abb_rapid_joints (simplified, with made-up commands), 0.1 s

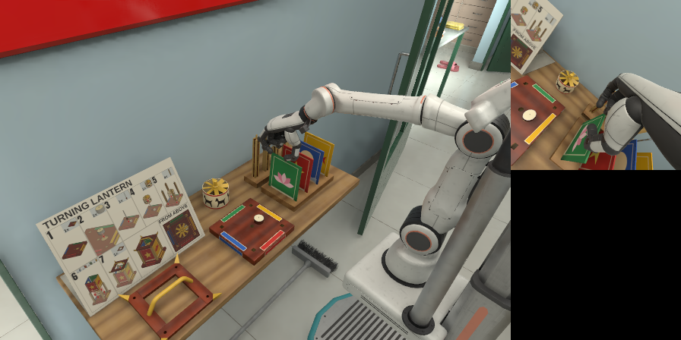R joints -11 -11 112 -7 46 -20, 565 135 212, 3 2 -100, 96 27 3, 27, tips 23 31 158, 24 97 156, 9 62 105, -14 57 94, -30 55 85. Torso joints 389. Base. Camera -145 899 948, 58 -54 -61, -66 -75 3
MoveAbsJ [-11.0,-10.7,112.4,-6.6,46.2,-19.8], v10, fine, tool0;
g_MoveTo 27.2;
Set_thumb [23.0,30.9,158.0];
Set_index [23.7,97.1,156.3];
Set_middle [8.6,61.8,105.3];
Set_ring [-14.0,57.4,93.6];
Set_little [-30.5,55.0,84.6];
Set_torso [389.1];
Set_base [0.0,0.0,0.0];

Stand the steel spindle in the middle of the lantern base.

MoveAbsJ [-6.4,-9.0,108.5,-4.1,49.2,-26.5], v300, fine, tool0;
g_MoveTo 25.3;
Set_thumb [22.4,32.6,156.9];
Set_index [23.8,95.4,155.5];
Set_middle [8.6,61.8,104.3];
Set_ring [-14.0,57.4,93.1];
Set_little [-30.1,55.1,84.7];
Set_base [0.1,0.1,0.0];
